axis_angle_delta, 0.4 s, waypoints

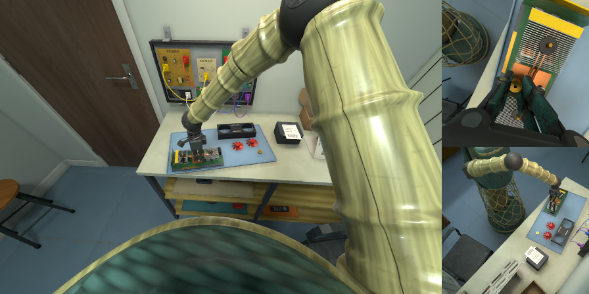R 568 270 71, 0 0 -100, 90 44 0, 20. Camera 126 21 680, 65 18 -74, 27 -96 0

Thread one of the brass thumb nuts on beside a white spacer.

position: 0.0 0.0 0.0; rotation: -0.01 0.02 1.00 9.5; gripper: 3.2
